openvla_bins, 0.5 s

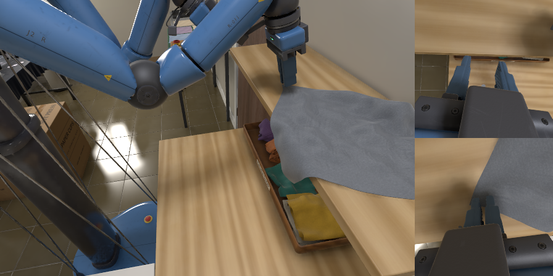R 195 -143 544, 32 70 64, 15 63 -76, 10. L 55 -283 659, 71 54 46, 1 65 -76, 40. Base. Camera 668, -8 -76 -65

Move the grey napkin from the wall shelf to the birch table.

117 154 75 133 149 102 109 157 158 101 127 107 145 109 128 128 128
